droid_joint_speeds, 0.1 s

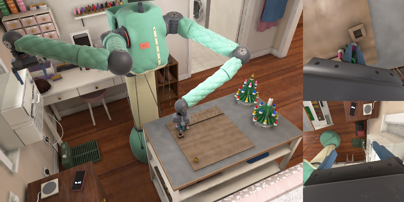R joints 103 9 68 118 69 101 48, 290 -753 1392, 0 0 -100, 0 -100 0, 110. L joints 79 24 -114 111 68 -68 52, 584 -31 844, 0 0 -100, -66 -75 0, 11. Torso joints 816. Base. Camera 1425 -605 1977, -70 31 -65, 47 88 -9

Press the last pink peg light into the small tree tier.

[0.01, 0.01, -0.01, 0.02, 0.00, 0.00, -0.03, 0.00, 0.01, 0.01, 0.00, 0.03, -0.01, -0.01, 0.02, 0.78, 0.002, 0.000, 0.000, 0.00]
